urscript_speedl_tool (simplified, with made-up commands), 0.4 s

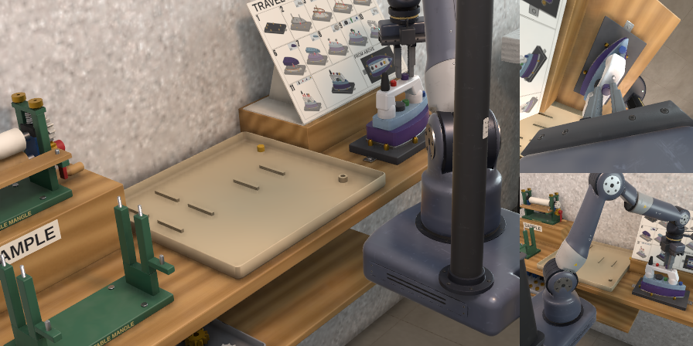R 280 681 1883, 0 100 -1, 100 0 5, 17. Base. Camera 850, -3 44 90, 100 8 0

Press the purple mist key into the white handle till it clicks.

speedl(in_tool([-0.002, 0.000, 0.020, 0.00, 0.00, 0.00]), a=5)
rq_move(235)
set_base([0.000, 0.000, 0.000])
